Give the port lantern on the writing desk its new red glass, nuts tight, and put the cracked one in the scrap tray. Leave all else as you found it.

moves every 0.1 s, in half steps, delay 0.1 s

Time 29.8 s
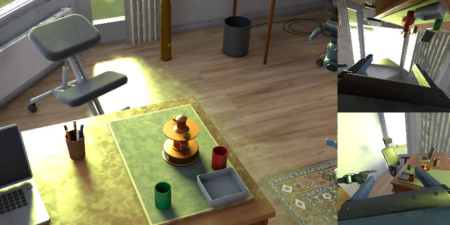C537 R641709634438507422422495562110e683771713 L635748554415507552447488416110e737748473

hold
B502499501
B508497503
B516493506
B525490510
B533487513
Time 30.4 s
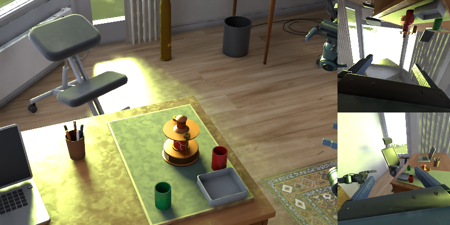C537 R636709635439507421421495561110e678771713 L631747554414507551448488415110e734748474

B539485516
B545482518
B551480520
B555479522
B559478524
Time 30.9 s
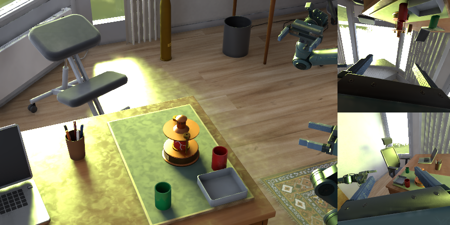C537 R610709635444507417417495555110e648771716 L610747553411507545454488412110e720748481

B562476525
B564475525
B564475525
B563476525
B561477525
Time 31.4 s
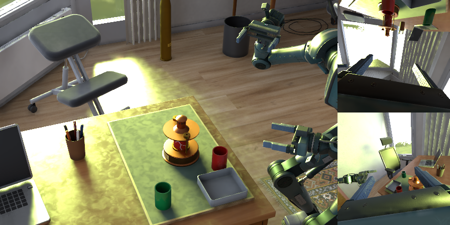C537 R571709631453507412412495547110e603771716 L580748550407507537463488408110e696748489

B559478524
B556479522
B551480520
B546482518
B540484516
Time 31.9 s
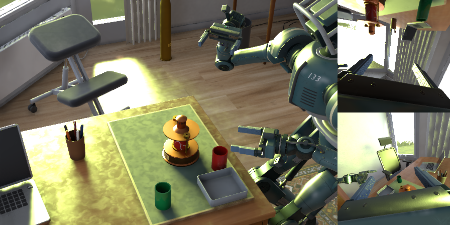C537 R538709625461507408408495539110e561771711 L554748545404507528471488405110e674748494

B534487514
B526489511
B518492508
B510496504
hold
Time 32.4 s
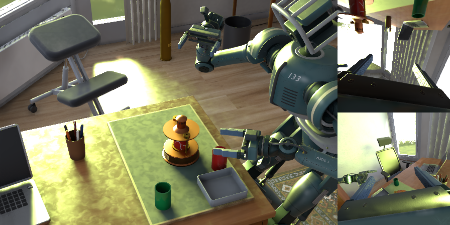C537 R522709621465507407406495535110e539771708 L541748542403507524475488404110e662748496

hold
hold
hold
hold
R499506498504500495460 L498502501495500496460
R495514494508502486460 L494504505488500490460
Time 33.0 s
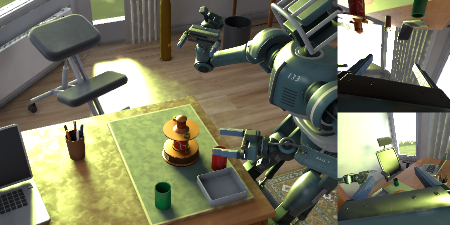C537 R522709620465507407406495535110e538771707 L541748542403507524475488404110e662748496

R490524491513502477460 L490506505480502483460
R489532488517504472460 L489510507475504480460
R487534488518506468460 L489512509472506477460
R488532490518506470460 L489512509472508477460
R490526493516506476462 L491510508477508480461
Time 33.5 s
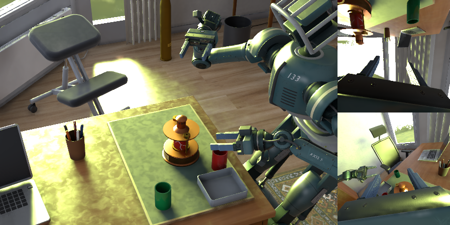C537 R520716618466526410408511538069e534766706 L538750543406526523470474408070e654748494

R492522493512506481500 L494508506481506486500
R494518494512506483500 L494506506485504487500e472490496
R494518494511504485500 L494504506487504488500e481464492
R495514494508504488500 L496502505488504490500e490448493
R497512497507504490500e495496494 L497504503490504493500e493446496
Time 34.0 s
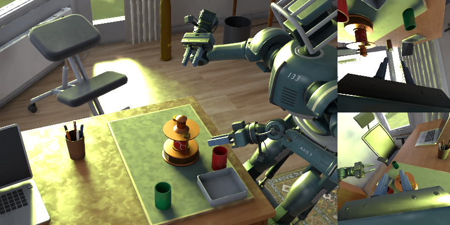C537 R517722616468543416414524545031e532761704 L536752545413544522460463416031e645746493

R497510497507504490500e491494487 L495502503492504493500e494444498
R497510497507504490500e491494487 L497502503492504493500e495442503
R497512497507504490500e494492492 L497502503492504493500e492438506
R497510497505504491500 L496502505492504491500e489434507
R497512497507504492500 L497504503490506491500e492422512
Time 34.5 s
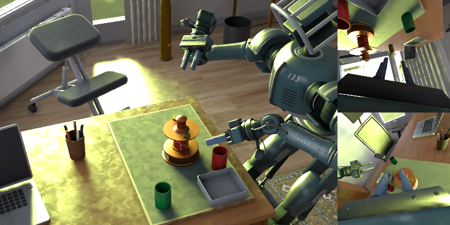C537 R516725615470552420419530550031e530759701 L535753546417551521454459421031e643730493

R495512496507506490500 L496504505490506491500e492410520
R495510496507506490500 L497502503490504491500e491402529
R497510497507504490500 L498504501490504491500e491400537
R497512497507504490500 L498504499490502493500e489406543
R494520494511510485500 L499502498493500496500e493440531
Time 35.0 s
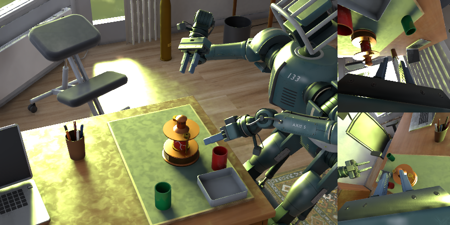C537 R515728614472560425424534555031e528756699 L534754547423560520447456427031e641706499

R490526493517514478500 Le497478511
R494518494513510483500
R499508498 L500502500
R500502500
hold
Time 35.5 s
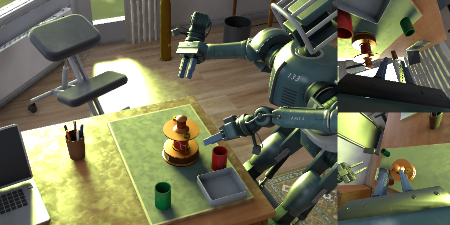C537 R514733612475570433433537564031e527754695 L534754547424562518446455429031e640698503

hold
L498498499
L493492502499502504500
L486484506500504508500
L476476509500506515500
L469466513499510518500e488496505
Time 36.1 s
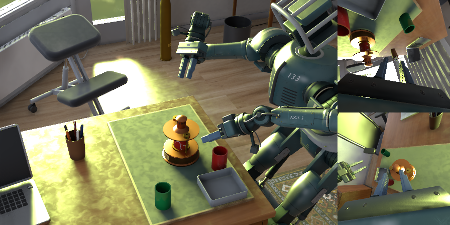C537 R514733612475570433433537564031e527754695 L532752548421559520447453430031e639698503

L467458519497514522500e485492508
L463450526498518527500e484496504
L464446537498524529500e480498502
L467440546497528530500e476498503
L473440554495532530500e474500503
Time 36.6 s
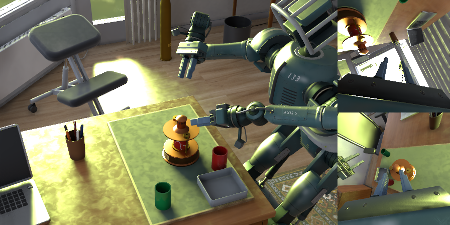C537 R514733612475570433433537564031e527754695 L522739555414539534448439440031e635696505

L481446563493538529500
L491452570492544527500e469502505
L503462574491548522500e469502507
L513478575487550517500e465504506
L522494572481552513500e463506505
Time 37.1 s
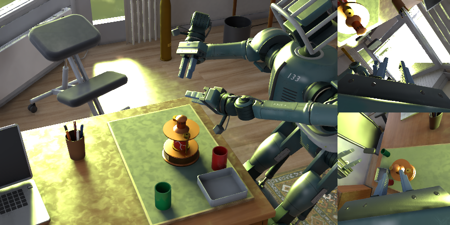C537 R514733613475570433433537564031e527754695 L520726574427523564446423467031e627696506

L531512564477552508500e462506507
L534530552470552501500e462508509
L536544538466548496500e460510509
L534556519461544490500e462510509
L531564501457538489500e461510511
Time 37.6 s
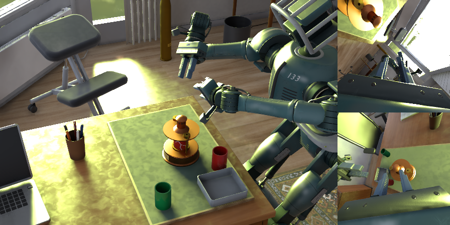C537 R514733612475570433433537564031e527754695 L529733588463542583443420516031e616698509

L524568482454532486500e463512512
L516566467450524485500e463514512
L508564454448518484500e465514512
L502558444448512484500e467512513
L496550438452506487500e469514512
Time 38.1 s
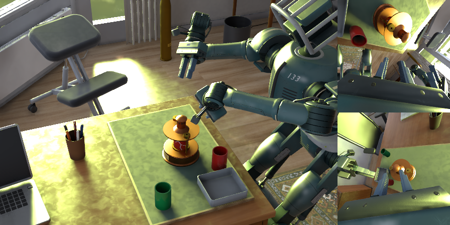C537 R514733612475570433433537564031e527754695 L533751580491579560442446562031e606701512

L491542433454500488500e472516510
L489532432455496490500e474514509
L488522438459492492500e476512509
L488516444462490493500e480510511
L490512449468490494500e483510509
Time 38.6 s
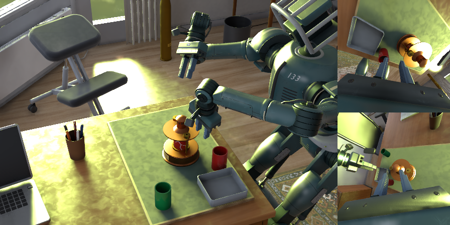C537 R514733612475570433433537564031e527754695 L531760562499597522437482575031e598705514

L491506455473492498500e486510506
L492502464480492498500e488508505
L495502475484494497500e491508503
L496500486490496499500
L498500493
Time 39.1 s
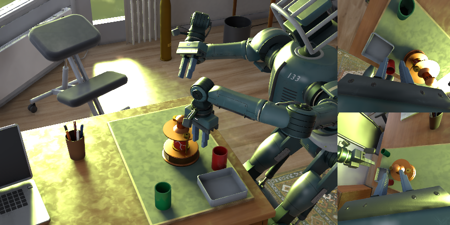C537 R514733612475570433433537564031e527754695 L528761552500600502431499573031e595708516

L501500496498500499500
hold
hold
R498506499504504495500e499492504
R497514497509508490500
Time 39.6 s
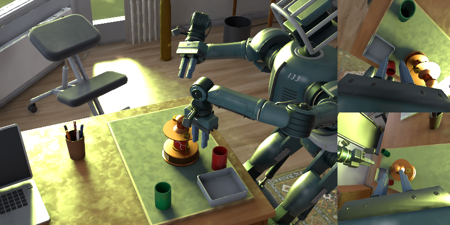C537 R514733612475570434434538565031e527754695 L528761552501600500431500572031e594708516

R494524494513512483500e495476496
R492534491519516479500e494468500
R490536493521518479500e494464494
R490536493521520479500e493466488
R492536493521520479500e494468486
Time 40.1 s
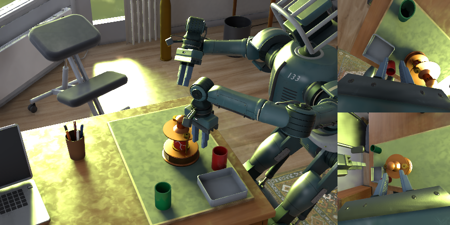C537 R511741611480584449450536579031e525747694 L528761552501600500431500572031e594708516

R492534491521520479500e495466484
R492534491520520481500e495466482
R492534493522522482500e494470479 L500502500
R492534493524522484500e496470474 Le499506502
R492532493523522486500e497468470
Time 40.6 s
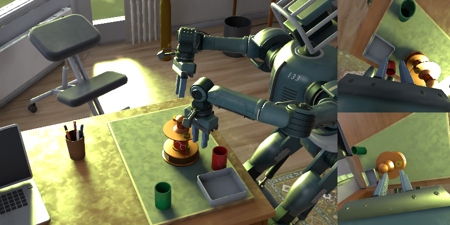C537 R509751608490595470474526593031e524738689 L528761552501600500431500572031e594708516

R492532493523524486500e498466466
R492532493523524486500e499472468
R492530493522520490500e500476466
R494526494519518491500e502472467
R495518496514514494500e503478478
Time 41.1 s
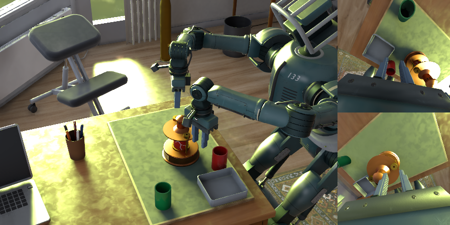C537 R507760606498600493496507600031e523730680 L528761552501600500431500572031e594708516

R496510499507508498500e502484488
R498504499504504499500e502488494
R500502500e501490496
Re501492502
hold
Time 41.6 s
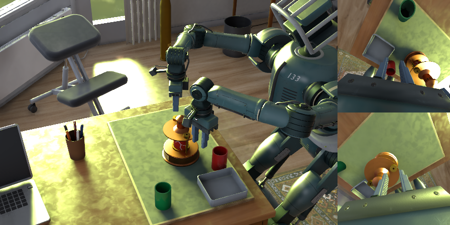C537 R506762606500600499502501600031e524725677 L528761552501600500431500572031e594708516

hold
hold
R501514498
R501530498
R502546499
R502552499498500499500
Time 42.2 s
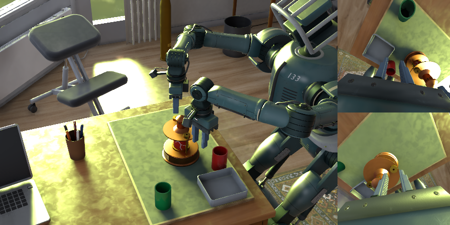C537 R506765606500600499502501600031e523726677 L528761552501600500431500572031e594708516

R500546500
R500534500500500500488
R500518500
R500504500500498500500
hold
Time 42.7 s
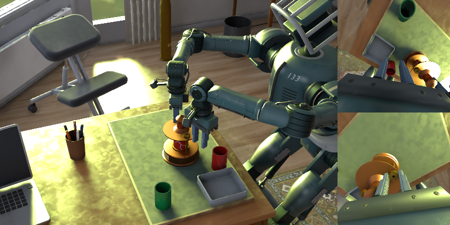C537 R507776606500600499502501600024e523731678 L528761552501600500431500572031e594708516

R500500500500492500500
R500500500500456500493
R500500500500416500504
R500500500500400500500
R500500500500400500500
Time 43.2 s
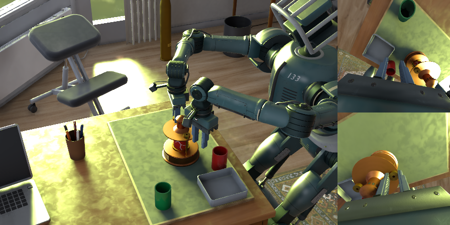C537 R507776606500600499469501595023e523732678 L528761552501600500431500572031e594708516

R500500500500398500500
R500498500500398500500
R500498500500396500500
R501498498500398500500
R501498498498398499500
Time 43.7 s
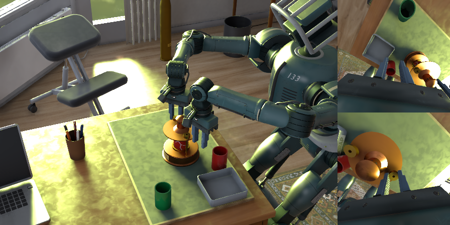C537 R507776606500600499404501528023e523733678 L528761552501600500431500572031e594708516

R501498498498396499500
R501498498498396499500
R501498498498396499500
R501498498498398499500
R502498499498398499500
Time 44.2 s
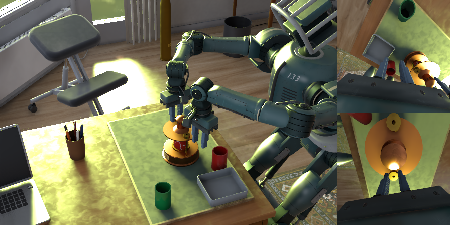C537 R506776606500600499423500436023e523733678 L528761552501600500431500572031e594708516

R502498499498398499500
R502498499498398499500
R502498499498396499500
R502498499498396499500
R502498501498398499500
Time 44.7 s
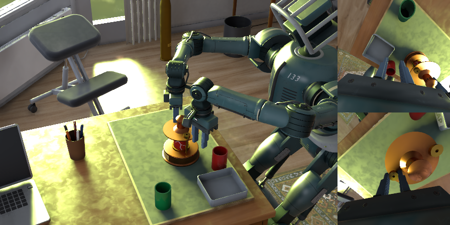C537 R506775606500600499510499401023e523734678 L528761552501600500431500572031e594708516

R502498501498398499500
R502498501498396499500
R502498501500404500500
R502498501500442500500
R502500501500480500500
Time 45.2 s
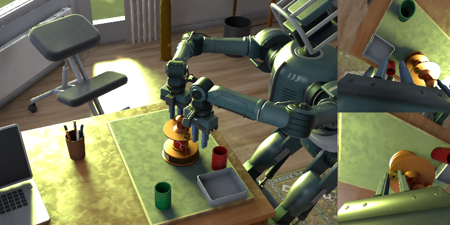C537 R506775606501600499587499451023e523734678 L528761552501600500431500572031e594708516

hold
hold
R502500501500504500510
R502500501500514500507
R502500501500552500500
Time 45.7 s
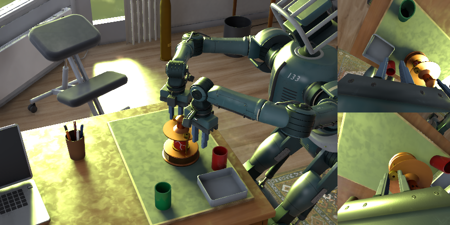C537 R506775606501600499591499458024e523735678 L528761552501600500431500572031e594708516

R499500502500590500500e501490504
R498500501500606500500
R500500500500610500500
R500500500500610500500
R500500500500610500500
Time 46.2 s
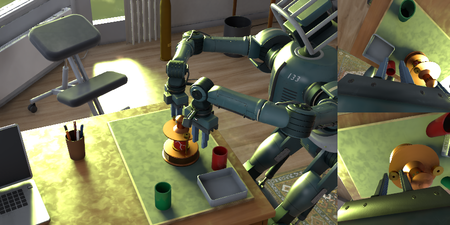C537 R507775606500600499535499406030e523733678 L528761552501600500431500572031e594708516

R500500500500610500500
R500500500500608500500
R500500500500610500500
R500500500500610500500
R500500500498610499500
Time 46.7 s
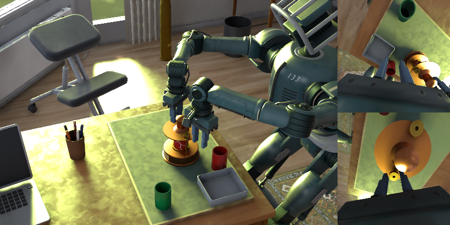C537 R507775606500600499436499423030e523733678 L528761552501600500431500572031e594708517

R500500500498608499500
R500500500501608498500
R500500500501610498500
R500500500500610500500
R499500502500610500500
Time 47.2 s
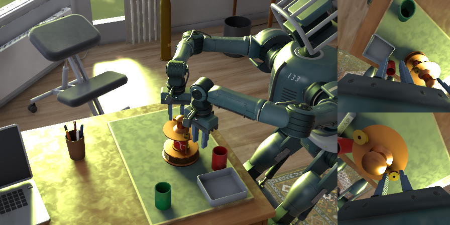C537 R507775605501600499401501516030e523733678 L528761552501600500431500572031e594708517

R500500500502608501500
R500500500502610501500
R500500500500610500500
R500500500500610500500e501494504
R500500500501608498500
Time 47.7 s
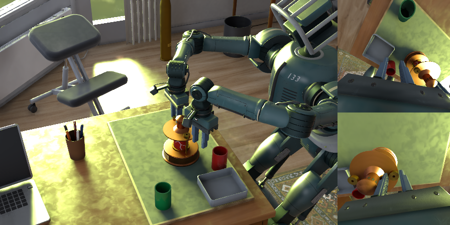C537 R507775606500600499455501589030e523732678 L528761552501600500431500572031e594708517

R500500500501610498500 L500500500
R500502500500610500500
R500500500500610500500
R500498500500610500500
R500500500500600500489
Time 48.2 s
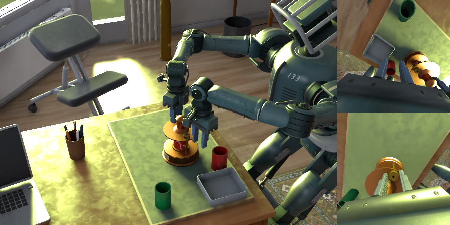C537 R507775606501600499563501578030e523731678 L528761552501600500431500572031e594708516

R500500500500560500500
R500500500500508500500
R500500500500454500500
R500500500500410500500
R500500500500392500493
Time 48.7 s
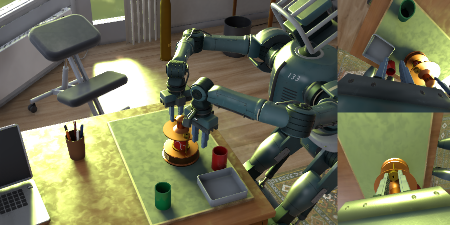C537 R507775606500600499584500554024e523731678 L528761552501600500431500572031e594708516

R500500500500390500504
R500500500500392500500
R500500500500392500500
R500498500500390500500
R500498500500390500500
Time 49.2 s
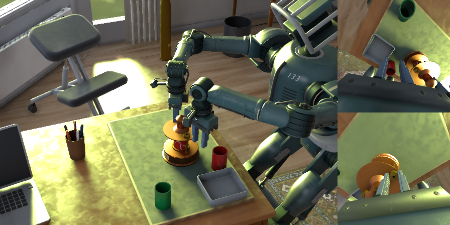C537 R507775606501600499497501600023e523732678 L528761552501600500431500572031e594708517

R500498500500390500500
R500500500498390499500
R500500500498390499500
R500498500498390499500
R500498500498390499500e501494504
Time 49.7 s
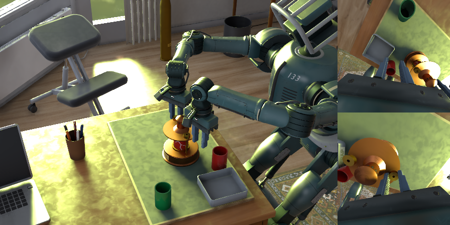C537 R507775606501600499412501547023e523733678 L528761552501600500431500572031e594708516

R500498500498390499500
R500498500500392500500
R500498500499392502500
R500498500498390501500
R500498500498390499500
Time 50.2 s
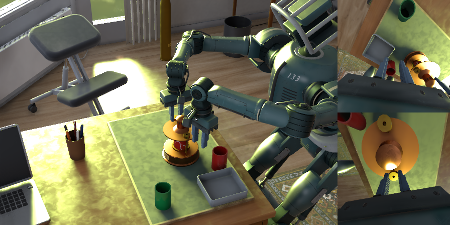C537 R506775606500600499415500447023e523733678 L528761552501600500431500572031e594708517

R500498500500390500500
R500498500499390502500
R500498500499390502500
R500498500500390500500
R500498500500390500500
